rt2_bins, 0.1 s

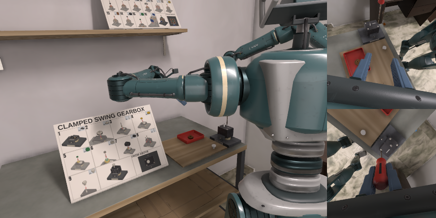R 442 73 253, -1 1 -100, 100 -5 -1, 22. L 409 305 262, 1 -70 -71, -100 -1 -1, 42. Base. Camera -549 346 530, 95 6 -30, 5 -100 -6

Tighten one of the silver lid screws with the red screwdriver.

0 128 127 128 128 129 125 255 128 128 128 128 128 128 157 128 128 128
